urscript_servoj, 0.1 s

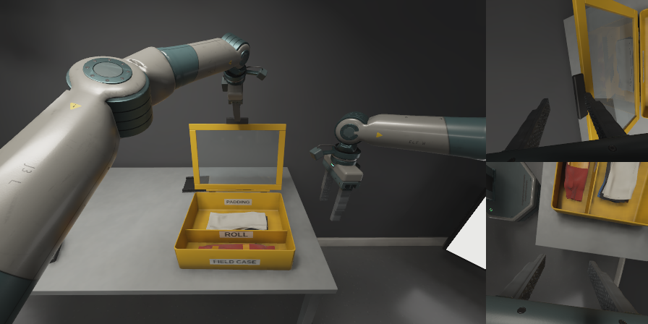R joints 112 46 -109 103 -76 84 -37, 602 -275 1091, 0 0 -100, 100 0 0, 78. L joints 116 0 -108 39 -84 68 -50, 906 21 1320, 64 -1 -77, -77 1 -64, 64. Torso joints 751. Base. Head 0 29. Camera 149 -2 1503, 88 0 -48, 0 -100 0
servoj([1.9626, 0.7991, -1.9031, 1.7935, -1.3189, 1.4672, -0.6391]) # right
rq_move(99) # right
servoj([2.0329, -0.0077, -1.8793, 0.6804, -1.4735, 1.1919, -0.8725]) # left
rq_move(127) # left
set_torso([0.751])
set_base([0.000, 0.000, 0.0000])
set_head([0.0003, 0.4994])

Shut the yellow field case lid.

servoj([1.9633, 0.7998, -1.9027, 1.7937, -1.3175, 1.4684, -0.6396]) # right
servoj([2.0183, -0.0171, -1.8825, 0.6573, -1.4805, 1.1770, -0.8824]) # left
set_base([0.000, 0.000, -0.0002])
set_head([0.0000, 0.5006])
